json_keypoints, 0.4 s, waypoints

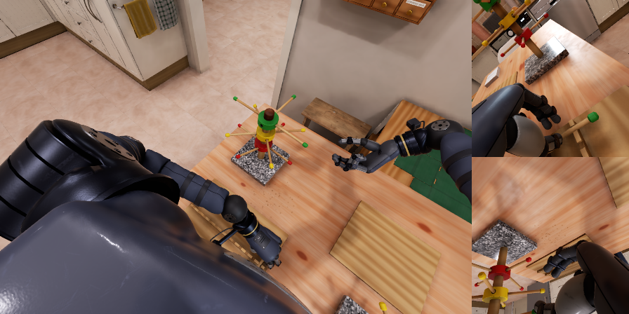R 562 -1 243, -27 95 -14, -35 -23 -91, 42, tips 15 18 125, 24 76 126, 7 75 125, -9 40 66, -21 39 59. L 206 7 54, -2 -19 -98, 5 98 -19, 12, tips 15 -33 125, 24 -61 126, 6 -60 125, -10 -40 66, -22 -39 60. Base. Head 38 59. Camera 104 42 762, 41 32 -86, 61 -79 0
{"right": {"points": [594.6, -114.9, 260.4, 572.9, 6.6, 271.6, 551.1, -7.9, 215.4], "thumb": [14.7, 18.4, 124.6], "index": [24.1, 75.6, 125.7], "middle": [6.7, 75.3, 125.4], "ring": [-9.5, 39.6, 66.3], "little": [-21.3, 39.3, 59.3]}, "left": {"points": [207.8, 29.6, 171.6, 206.6, 22.2, 50.8, 205.1, -9.1, 56.9], "thumb": [14.6, -33.4, 124.8], "index": [24.3, -60.6, 126.0], "middle": [6.0, -60.1, 125.3], "ring": [-10.1, -40.0, 65.8], "little": [-21.6, -38.8, 59.7]}, "base": [0.0, 0.0, 0.000], "head": [0.660, 1.030]}

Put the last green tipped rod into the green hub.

{"right": {"points": [594.5, -114.8, 260.5, 572.7, 6.7, 271.7, 551.0, -7.9, 215.5], "thumb": [14.8, 17.8, 124.1], "index": [24.0, 76.1, 125.6], "ring": [-9.5, 39.7, 66.4], "little": [-21.2, 39.4, 59.3]}, "left": {"points": [208.6, 30.0, 148.1, 207.5, 22.5, 27.3, 206.0, -8.6, 33.4], "thumb": [14.6, -33.2, 124.8], "index": [24.3, -60.7, 126.0], "middle": [6.0, -60.9, 125.5], "ring": [-10.2, -40.0, 65.7], "little": [-21.4, -38.7, 59.7]}}
